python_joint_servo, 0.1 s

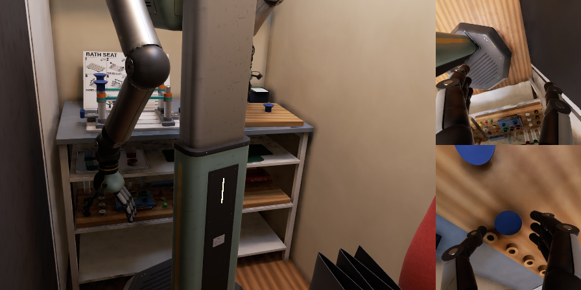R joints 79 68 -125 66 -47 12 -16, 425 -631 887, 0 -1 -100, -34 94 -1, 79, tips 0 -49 145, 23 46 147, 0 48 147, -23 46 147. L joints -48 1 0 95 0 -47 -131, 75 250 670, 0 2 -100, 66 75 2, 126, tips 0 76 145, 23 -74 147, 0 -74 147, -23 -74 147. Torso joints 909. Base. Camera -900 644 1301, 71 -61 -35, -63 -78 6
right.servo_j([1.379, 1.194, -2.174, 1.145, -0.817, 0.217, -0.287])
right.gripper.move(0.079)
right.move_thumb(0.000, -0.049, 0.145)
right.move_index(0.023, 0.046, 0.147)
right.move_middle(0.000, 0.048, 0.147)
right.move_ring(-0.023, 0.046, 0.147)
left.servo_j([-0.837, 0.023, 0.006, 1.662, 0.002, -0.827, -2.285])
left.gripper.move(0.126)
left.move_thumb(0.000, 0.076, 0.145)
left.move_index(0.023, -0.074, 0.147)
left.move_middle(0.000, -0.074, 0.147)
left.move_ring(-0.023, -0.074, 0.147)
torso.move(0.909)
base.move(0.000, 0.000, 0.000)

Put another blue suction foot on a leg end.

right.servo_j([1.300, 1.149, -2.167, 1.082, -0.752, 0.244, -0.272])
right.gripper.move(0.073)
right.move_thumb(0.000, -0.046, 0.145)
right.move_index(0.023, 0.044, 0.147)
right.move_middle(0.000, 0.044, 0.147)
right.move_ring(-0.023, 0.044, 0.147)
